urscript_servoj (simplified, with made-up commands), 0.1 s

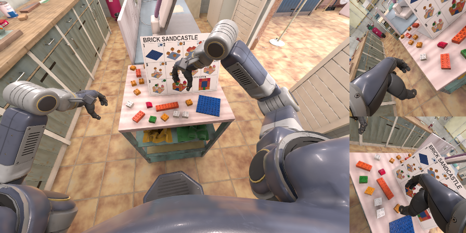R joints 39 74 -58 106 64 -91 24, 488 -110 1033, -1 0 -100, 87 50 -1, 59, tips 15 9 124, 24 82 125, 6 85 125, -10 40 66, -21 39 60. L joints 69 60 -66 118 54 -89 23, 457 259 965, 0 0 -100, -99 17 0, 59, tips 15 -9 124, 24 -82 125, 6 -85 125, -10 -40 67, -21 -39 59. Torso joints 541. Base. Camera 102 -11 1389, 53 -9 -84, -17 -99 0
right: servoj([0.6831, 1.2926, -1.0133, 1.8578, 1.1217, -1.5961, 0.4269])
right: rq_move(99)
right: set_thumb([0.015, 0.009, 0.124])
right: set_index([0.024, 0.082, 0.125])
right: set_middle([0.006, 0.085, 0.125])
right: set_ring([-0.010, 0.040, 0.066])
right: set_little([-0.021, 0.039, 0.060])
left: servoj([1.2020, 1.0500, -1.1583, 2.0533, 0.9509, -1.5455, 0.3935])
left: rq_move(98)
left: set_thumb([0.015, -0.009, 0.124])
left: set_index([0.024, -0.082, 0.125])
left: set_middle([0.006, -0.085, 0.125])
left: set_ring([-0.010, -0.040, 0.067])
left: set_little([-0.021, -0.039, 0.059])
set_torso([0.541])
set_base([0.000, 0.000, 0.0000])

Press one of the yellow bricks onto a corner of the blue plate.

right: servoj([0.5196, 1.3561, -1.0408, 1.7078, 1.0835, -1.5437, 0.4531])
right: rq_move(117)
right: set_thumb([0.015, 0.013, 0.124])
right: set_index([0.024, 0.079, 0.125])
right: set_middle([0.006, 0.080, 0.125])
left: servoj([1.2329, 1.0579, -1.1480, 2.0319, 0.9955, -1.5316, 0.3291])
left: rq_move(117)
left: set_thumb([0.015, -0.013, 0.124])
left: set_index([0.024, -0.079, 0.125])
left: set_middle([0.006, -0.080, 0.125])
left: set_ring([-0.010, -0.040, 0.066])
set_torso([0.540])
